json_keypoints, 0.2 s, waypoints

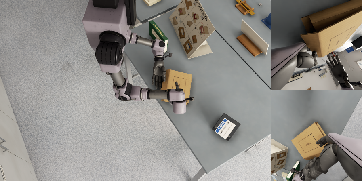R 375 -94 149, -24 96 -15, 9 -13 -99, 96, tips 15 -13 123, 26 105 124, 5 107 126, -16 107 122, -40 102 103. L 288 -1 105, 30 -88 36, 7 40 91, 40, tips 30 -81 96, 29 -135 105, 5 -137 117, -19 -136 106, -44 -122 85. Base. Camera 317 -881 1581, -12 46 -88, 99 17 -5
{"right": {"points": [403.7, -209.0, 167.2, 369.9, -86.2, 206.3, 380.9, -101.5, 91.9], "thumb": [15.5, -12.6, 122.8], "index": [25.9, 105.5, 124.4], "middle": [5.0, 106.6, 125.6], "ring": [-16.1, 106.7, 121.8], "little": [-39.6, 101.6, 103.4]}, "left": {"points": [252.5, 104.9, 61.5, 290.2, 10.9, 132.6, 286.1, -13.1, 77.7], "thumb": [29.7, -81.3, 95.7], "index": [29.3, -135.5, 105.4], "middle": [5.0, -137.1, 117.1], "ring": [-19.1, -135.6, 106.0], "little": [-44.3, -122.1, 85.2]}, "base": [0.0, 0.0, 0.000]}

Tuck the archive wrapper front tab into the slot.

{"right": {"points": [396.2, -207.1, 154.8, 364.1, -82.9, 190.7, 373.2, -101.7, 76.6], "thumb": [15.4, -12.6, 122.8], "index": [25.7, 105.7, 123.7], "middle": [5.0, 107.0, 125.1], "ring": [-16.3, 107.3, 121.9], "little": [-39.7, 102.9, 102.2]}, "left": {"points": [250.0, 104.6, 62.1, 286.9, 10.4, 132.8, 283.6, -12.9, 79.6], "thumb": [25.6, -82.3, 93.6], "index": [29.6, -135.5, 105.4], "middle": [5.0, -137.6, 116.6], "ring": [-19.0, -135.7, 106.0], "little": [-44.7, -121.9, 85.3]}, "base": [-0.2, -0.3, 0.000]}
